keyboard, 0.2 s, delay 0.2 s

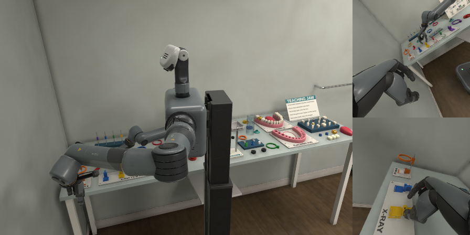R -375 846 1275, -4 95 -31, -99 -1 10, 17, tips 17 23 124, 26 69 125, 6 44 75, -13 40 66. L -391 647 769, 1 100 0, 39 -1 -92, 16, tips 17 -23 124, 25 -68 124, 6 -43 75, -13 -40 67. Base. Camera 1754, -2 40 92, 100 4 0

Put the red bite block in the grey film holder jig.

R> a41 r2 w22 i5 e7 l1
